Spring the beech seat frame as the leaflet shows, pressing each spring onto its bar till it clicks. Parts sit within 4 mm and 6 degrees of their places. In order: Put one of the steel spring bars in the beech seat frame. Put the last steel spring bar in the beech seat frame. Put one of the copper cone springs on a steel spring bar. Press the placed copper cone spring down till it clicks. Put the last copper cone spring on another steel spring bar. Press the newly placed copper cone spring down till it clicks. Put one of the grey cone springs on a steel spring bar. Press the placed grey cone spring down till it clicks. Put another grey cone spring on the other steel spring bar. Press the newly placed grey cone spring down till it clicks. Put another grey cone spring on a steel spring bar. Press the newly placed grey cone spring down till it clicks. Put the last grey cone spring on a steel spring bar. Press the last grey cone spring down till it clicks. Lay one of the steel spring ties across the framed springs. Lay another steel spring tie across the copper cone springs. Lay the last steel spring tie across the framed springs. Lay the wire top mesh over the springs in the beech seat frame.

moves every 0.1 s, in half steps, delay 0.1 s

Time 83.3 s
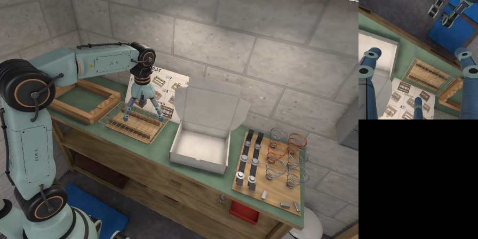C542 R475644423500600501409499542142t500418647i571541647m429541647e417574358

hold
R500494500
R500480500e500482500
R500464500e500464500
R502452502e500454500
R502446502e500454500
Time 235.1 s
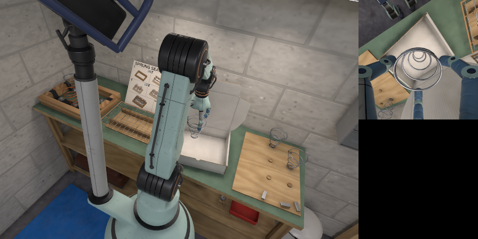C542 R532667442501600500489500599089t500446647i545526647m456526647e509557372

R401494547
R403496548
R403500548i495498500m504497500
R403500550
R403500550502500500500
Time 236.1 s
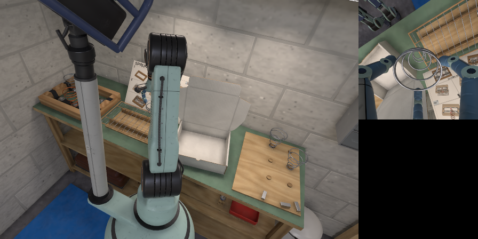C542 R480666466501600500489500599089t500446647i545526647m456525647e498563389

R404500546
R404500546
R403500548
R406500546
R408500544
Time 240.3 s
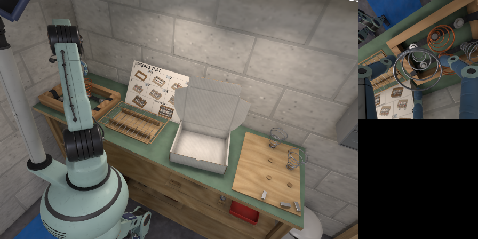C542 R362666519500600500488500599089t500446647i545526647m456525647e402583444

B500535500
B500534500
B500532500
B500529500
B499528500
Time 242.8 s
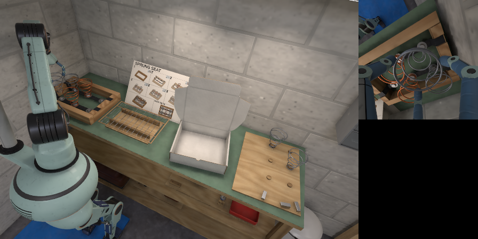C542 R320684539501600500488500599089t500446647i545526647m456525646e360593467

R487548506
R494530501
R498514500
hold
hold
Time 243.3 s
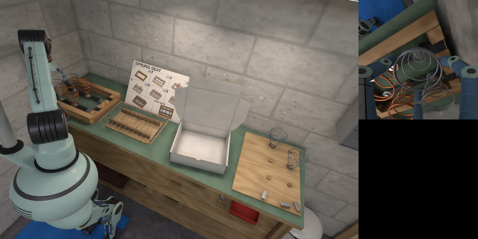C542 R316696540500600500488500599089t500446647i545526647m456525646e357600471

hold
R502504502
R503510505500500498500
R503512505
R502512502
R500510500
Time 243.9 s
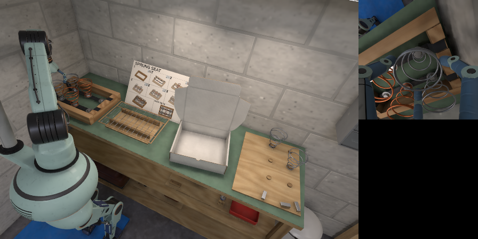C542 R317698541501600500488500599089t500446647i545526647m456525646e356602472

R500508500
R500504500
R500502500
hold
hold
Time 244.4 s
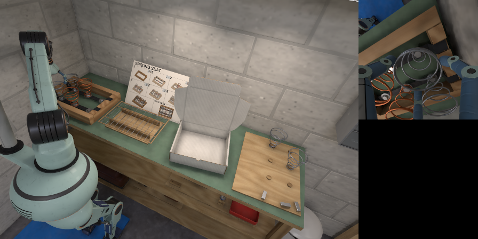C542 R317700541501600500488500599089t500446647i545526647m456525646e356602472

R500502500
R500504500t500502500i496498500m503499500
R500504500t500501500i499499500m501500500
R500502498t500499500i501501500m499501500
Rt500497500i503502500m497502500
R498500498t500494500i505503500m495502500
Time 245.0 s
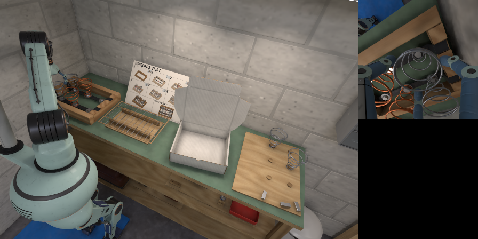C542 R317700541501600500488500599090t500445647i545526647m455526646e356602472

R498492498t500496500m496502500
R500482500t500503500i500499500m499500500
R500476500i498499500m501500500
R500476500
R500486500
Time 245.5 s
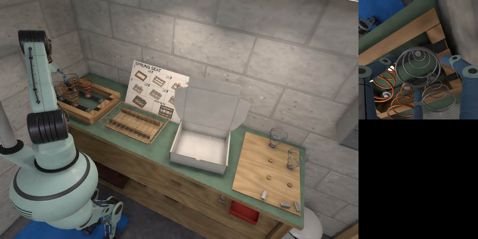C542 R317696541500600500488500599094t500445647i548527647m452527646e356600471

hold
R500500500
Rt500503500i496498500m505497500
Rt500508500
Ri496498500
Rt500504500i496497500m504497500
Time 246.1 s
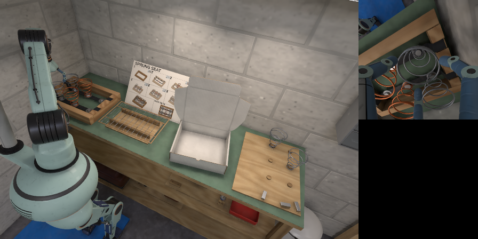C542 R317695541501600500488500599085t500451647i544526647m456525646e357600471

Rt500502500i496497500m504498500
Rt500503500m504498500
Rt500501500m502499500
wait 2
R500508500500500502500
R500516498
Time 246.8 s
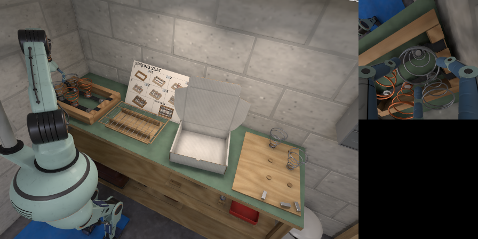C542 R317695541501600500488500599076t500454647i540523647m460523646e357600471

R502518498
R500518500
R500524500498500500500i499500500
R500528498
Rm500500501
